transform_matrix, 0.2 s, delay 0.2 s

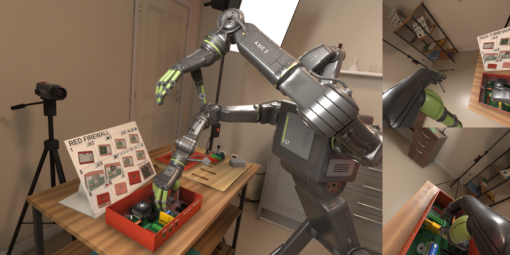R 573 8 92, 4 5 -100, 72 70 6, 16, tips 15 31 124, 24 62 125, 7 63 125, -10 39 64, -21 39 59. L 578 121 479, 0 0 -100, -100 0 0, 96, tips 15 12 123, 21 -106 124, 4 -106 125, -13 -107 122, -28 -104 102. Base. Camera 708 723 568, -25 -93 -25, -97 23 11
right matrix: -0.697 0.716 0.040 0.573 0.717 0.695 0.047 0.008 0.005 0.062 -0.998 0.092; gripper: 0.016; thumb: 0.015 0.031 0.124; index: 0.024 0.062 0.125; middle: 0.007 0.063 0.125; ring: -0.010 0.039 0.064; little: -0.021 0.039 0.059
left matrix: 0.001 -1.000 -0.002 0.578 -1.000 -0.001 0.001 0.121 -0.001 0.002 -1.000 0.479; gripper: 0.096; thumb: 0.015 0.012 0.123; index: 0.021 -0.106 0.124; middle: 0.004 -0.106 0.125; ring: -0.013 -0.107 0.122; little: -0.028 -0.104 0.102
base: 0.000 0.000 0.000

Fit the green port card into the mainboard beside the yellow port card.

right matrix: -0.697 0.716 0.037 0.573 0.717 0.696 0.047 0.008 0.008 0.059 -0.998 0.096; thumb: 0.015 0.032 0.124; middle: 0.007 0.062 0.125; ring: -0.010 0.040 0.066
left matrix: 0.001 -1.000 -0.002 0.578 -1.000 -0.001 0.002 0.121 -0.002 0.002 -1.000 0.478
